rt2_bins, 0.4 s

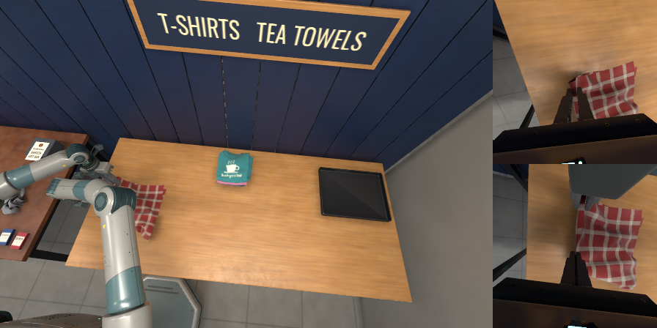R 552 181 866, 6 -19 -98, 0 -98 19, 3. L 675 182 867, -7 -19 -98, 1 -98 19, 13. Base. Camera 278 -496 1970, 47 2 -88, 10 -99 4

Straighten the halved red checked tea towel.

0 128 140 110 136 128 127 247 128 140 110 136 127 128 242 128 128 128
